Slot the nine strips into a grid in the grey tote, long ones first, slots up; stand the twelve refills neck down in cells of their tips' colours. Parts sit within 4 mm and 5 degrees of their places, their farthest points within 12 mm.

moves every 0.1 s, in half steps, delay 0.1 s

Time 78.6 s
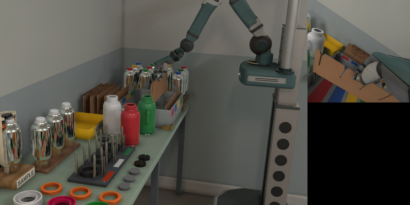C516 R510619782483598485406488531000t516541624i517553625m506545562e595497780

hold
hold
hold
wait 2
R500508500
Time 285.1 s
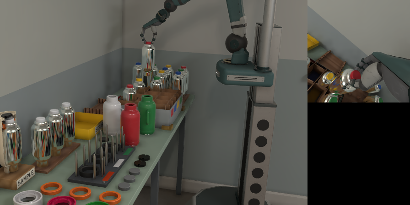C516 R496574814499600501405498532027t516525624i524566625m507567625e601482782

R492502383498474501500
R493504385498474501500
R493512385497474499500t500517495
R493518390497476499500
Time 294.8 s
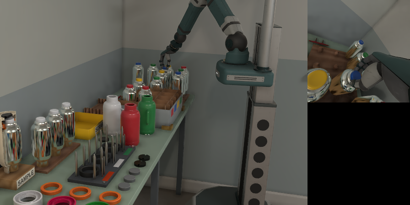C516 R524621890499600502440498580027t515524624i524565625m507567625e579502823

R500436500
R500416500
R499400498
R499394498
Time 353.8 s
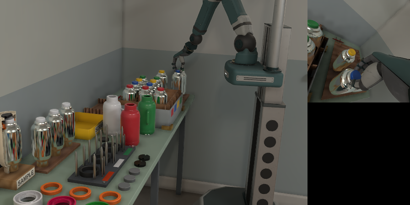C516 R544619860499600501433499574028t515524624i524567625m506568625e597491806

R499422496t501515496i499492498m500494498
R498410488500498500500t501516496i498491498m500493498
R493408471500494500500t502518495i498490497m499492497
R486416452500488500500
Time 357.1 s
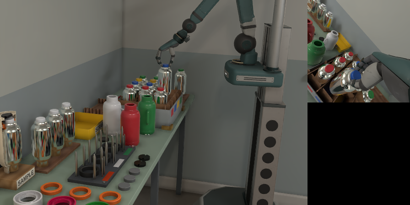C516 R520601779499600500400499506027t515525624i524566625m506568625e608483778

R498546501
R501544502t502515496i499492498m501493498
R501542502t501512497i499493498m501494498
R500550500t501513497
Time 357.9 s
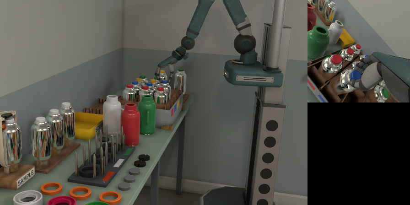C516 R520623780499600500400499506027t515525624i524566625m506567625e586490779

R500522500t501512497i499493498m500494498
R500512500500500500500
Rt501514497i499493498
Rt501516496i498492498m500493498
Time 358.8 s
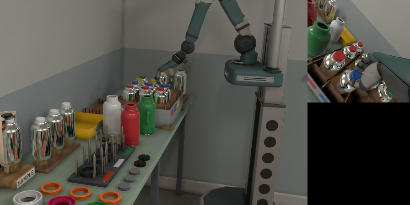C516 R520626780499600500400499506030t515523624i524567625m506568625e583492779

R500492500t500495500i500505500m500505500
R500484500t500488500i500514500m500512500
R501474502t500492500i500511500m500510500
R500456513500504500500m500506500
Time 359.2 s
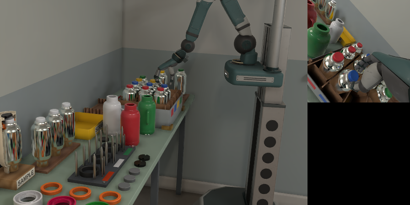C516 R520622780499600500400499506051t515514624i524579625m506579625e586490779

R499444532500508500500
R499458565500516500500
R498482592500524500500
R498494608500528500500t500501500
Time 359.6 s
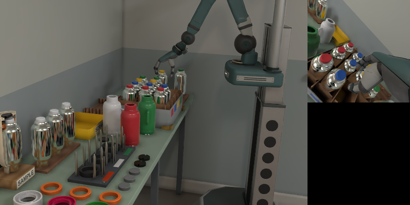C516 R520614792499600500402499518053t515513624i524581625m506580625e594487782

R500498613500530500500
R501500617500528500500
R503502616502526499500
R501502617502526499500
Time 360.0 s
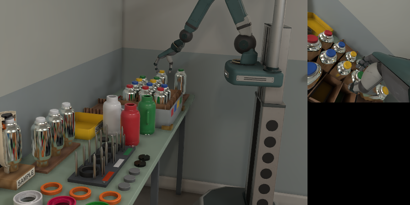C516 R519614816499600500408499538052t515513624i524581625m506580625e593488789

R502500619503526501500
R504500618503524501500
R503500616502522499500
R501502617500522500500
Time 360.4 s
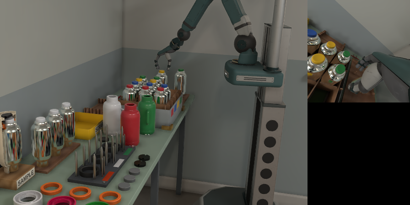C516 R519613840499600501416499554052t515514624i524581625m506580625e590491798

R502504613500520500500
R503514599502516499500
R504522584503514501500
R504524561503510501500
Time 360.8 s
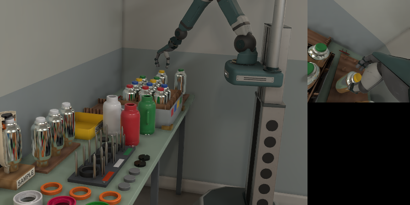C516 R519616861499600501424499565052t515514624i524581625m506580625e587496808

R503522537
R503514518500502500500
hold
hold
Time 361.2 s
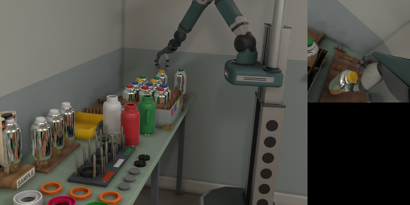C516 R519619866499600501426499567052t515514624i524581625m506580625e585499812

hold
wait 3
R500510500t500505500i500495500m500495500
R499518503
R497522503t500505500i500495500m500495500
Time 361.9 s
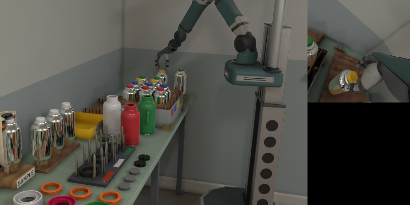C516 R519621866499600501426499567047t516516624i524578625m506578625e584500812

R497522503t500504500i500495500m500496500
R498514501t500504500i500495500m500496500
Rt499504500i500495500m500496500
Rt499504500i500495500m500496500
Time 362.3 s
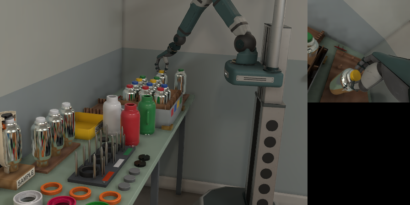C516 R518624866499600501426499567036t516521624i524572625m506572625e582502814

Rt500504500i500495500m500496500
Rt500504500i500495500m500496500
Rt500499500i500499500m500498500
Rt501507498i499497499m500498499
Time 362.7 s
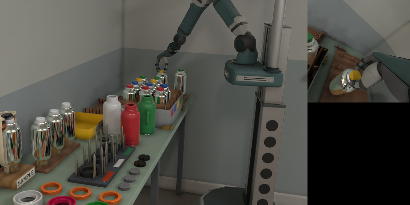C516 R518624866499600501426499567030t515523625i524567626m506568625e582502814

Rt501514496i499494498m500495498
Rt502520495i499492498m500493498
Rt501518496i499491498m500492498
Ri498490497m500492497
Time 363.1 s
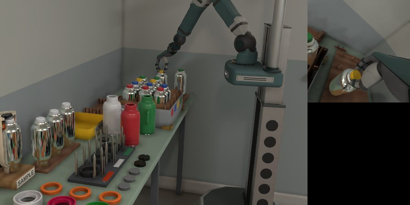C516 R518624866499600501426499567027t515526624i524567625m507568625e582502814

Rm499491497
R500498500
R500486500
R500472500
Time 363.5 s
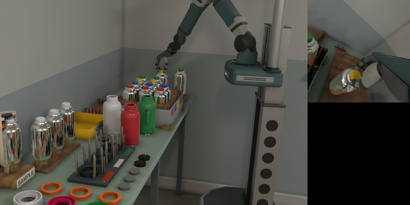C516 R518623866499600501426499567027t515525624i524567625m506568625e583501813

R502454499
R502438499500500500500
R501418497
R500404496
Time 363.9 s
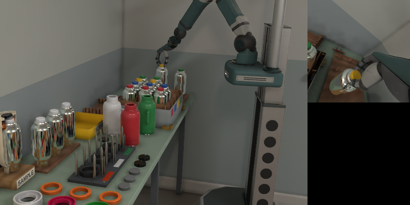C516 R518610866499600501426498567027t515525624i524566625m506567625e589495808

R501398487500498500500
R502398476500496500500
R503404458500494500500
R506414442500492500500
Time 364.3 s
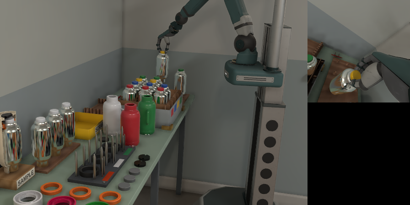C516 R519588861498600501424498565027t515525624i524566625m506567625e600487797

R507430427499488498500
R507446412499486498500
R508464401500484500500
R508478397500482500500
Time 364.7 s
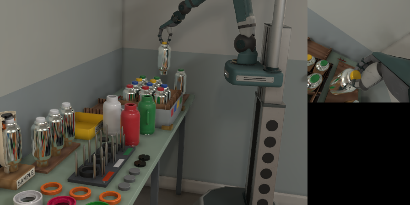C516 R521575843498600502417498556027t515525624i524566625m506567625e613482784

R509492392499480498500
R508500390497478499500
R508508390497478499500
R507516395497478499500
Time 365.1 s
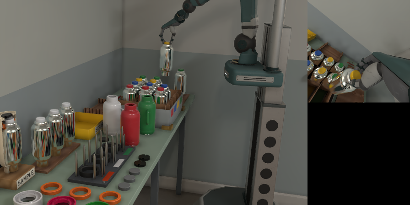C516 R524575820499600501410498543027t515525624i524566625m506567625e623481777

R506532402500478500500
R506548412500478500500
R503562435497484499500
R501568457497490499500
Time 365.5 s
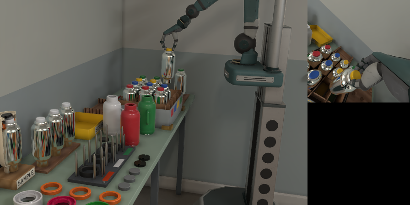C516 R526584803499600501404499529027t515525624i524566625m506567625e624481777

R499556475
R500538487
R500520496
hold
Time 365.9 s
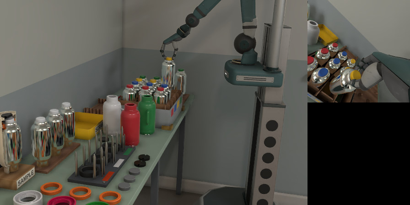C516 R526593800499600500404499527027t515525624i524566625m506567625e618482778

hold
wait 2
Rt500518495i499491498
hold
hold
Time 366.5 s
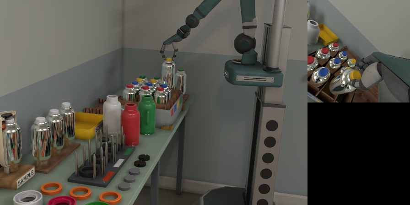C516 R526593800499600500404499527027t514525624i524566625m506568625e618482778

R500510500
R500524500
R498538501
R498546501
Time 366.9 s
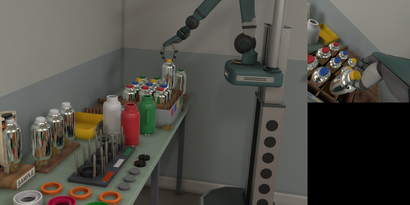C516 R526597800499600500404499527027t514525624i524566625m506568625e614482780

R498548501
R500546500
R500544500
R500542500
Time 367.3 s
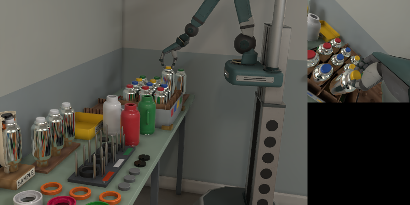C516 R525607800499600500404499527027t514525624i524566625m506568625e603484782

R501550502
R501558502
R501558502
R501548502
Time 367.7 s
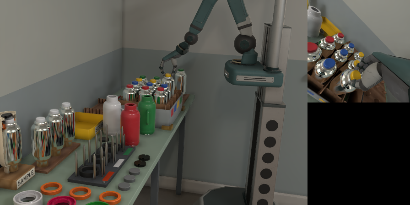C516 R525619800499600500404499527027t514525624i524566625m506568625e591488786

R500534500t502517495
R500522500
R500512500
hold
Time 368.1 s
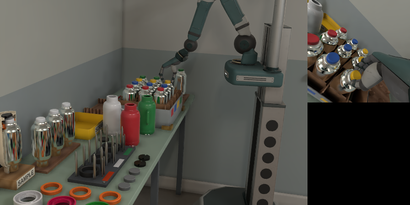C516 R525626800499600500404499527027t514525624i524566625m506568625e585491788

hold
hold
R500500500t502513497i499494498m500494498
R500498500t501505499i500498499m500498499
R500496500t500499500i500501500m500501500
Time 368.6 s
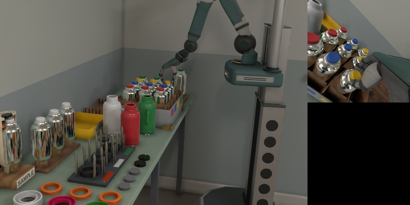C516 R525626800499600500404499527027t514525624i524567625m506568625e585491788

R500492500t499497500i500503500m500503500
R500486500t500495500i500505500m500505500
R499478498t500488500i500513500m500512500
R498464488500496500500t501491500i500511500m500510500
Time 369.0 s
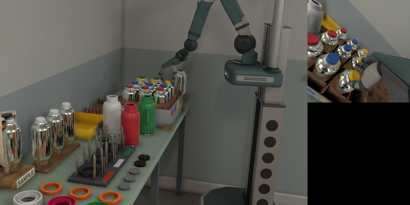C516 R525624800499600500404499527036t514521624i524571625m506572625e588490787

R494454472500492500500m501506500
R488466445500484500500i500502500
R482490423500478500500
R478510423500478500500
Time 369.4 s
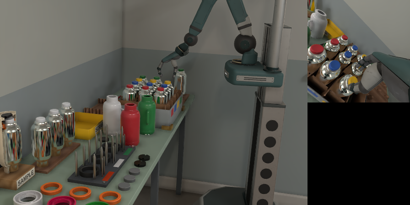C516 R524616792499600501402499518053t515513624i524581625m507581625e594487782

R482522434500482500500
R489522453498488501500
R495518470498492501500
R498512484
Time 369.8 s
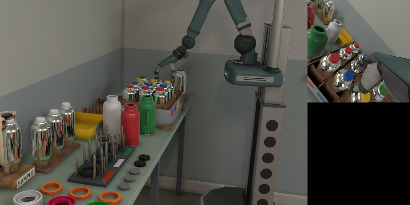C516 R520620780499600500400499506053t515513624i524581625m507581625e588489779

hold
R499500498
hold
hold
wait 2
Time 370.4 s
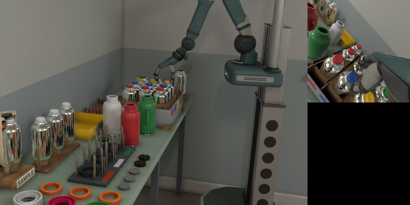C516 R520621778498600500400498505053t515513624i524581625m507581625e587489779

hold
R500508500t500506500i500495500m500495500
R502518499
R500522500i500495500m500495500
R501520502t500504500i500495500m500495500
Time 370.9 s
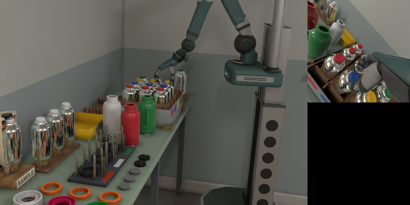C516 R520624778499600500400499505043t515518624i524576625m507576625e584491779

R501512502500500500500t500504500i500495500m500495500
Ri500495500m500495500
Rt500504500i500495500m500495500
Rt500504500i500495500m500495500
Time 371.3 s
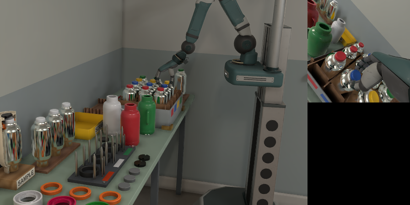C516 R520626779499600500400499505033t515522624i524570625m507569625e583492779

Rt500504500i500495500m500495500
Rt500499500i500495500m499500500
Rt500505499i499498499m500498499
Rt501512497i499496498m500495498
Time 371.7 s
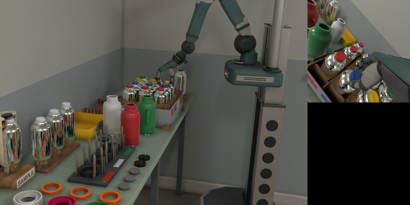C516 R520626779499600500400499505030t515522624i524566626m506567625e583492779

Rt502518496i499494498m500493497
hold
Ri499492498m500492497
hold
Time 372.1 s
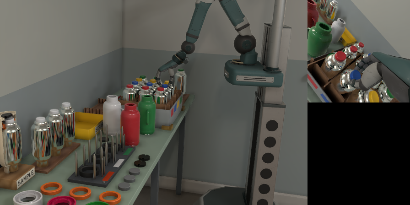C516 R520626779499600500400499505027t516525624i524567625m507567625e583492779

R500498500t501516496
R500494500
R501492502t501517496m499491497
R501496504i499491498
R500500506500502500500
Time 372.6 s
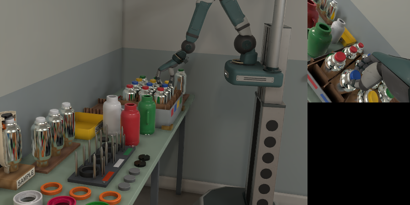C516 R520625779499600500400499505027t515525624i524567625m506567625e584491779

R500504504
R499508503
hold
hold
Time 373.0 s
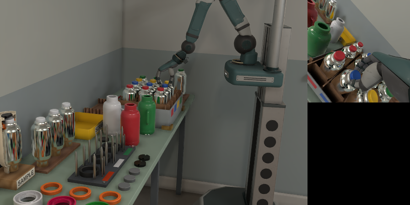C516 R520626780499600500400499506027t515525624i524566625m506567625e583492779

hold
Rt500509498i499496499m500496499
R500500500t500499500i500499500m500499500
R500498500t500498500i500502500m500502500
R500494500t500496500i500504500m500504500
R500486500t500491500i500513500m500511500
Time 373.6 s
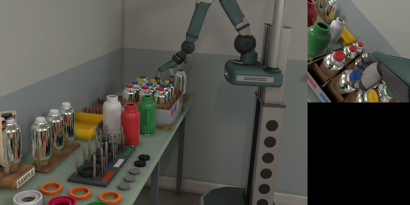C516 R520626780499600500400499506031t515522624i525568625m506568625e583492779

R501474502t500490500i500513500m500512500
R504456511500504500500t500494500i500508500m500508500
R508444527500508500500
R517458558500516500500i499500500
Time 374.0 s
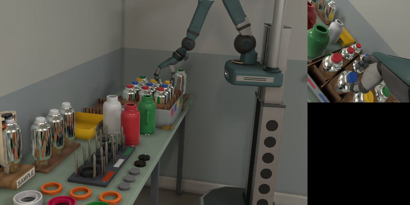C516 R521618781499600500400499508052t515513624i525580626m506580625e593487780

R527480588500524500500
R530494602500530500500
R530498608500532500500
R533500610502530499500
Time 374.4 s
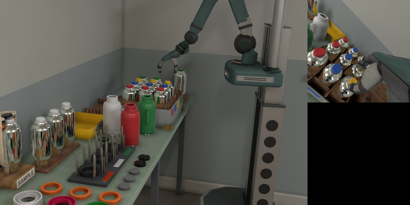C516 R526614799498600500404498527052t515513624i524580626m506580625e599485784

R533502611502530499500
R533502611502532499500
R533500611502530499500
R533500611502530499500
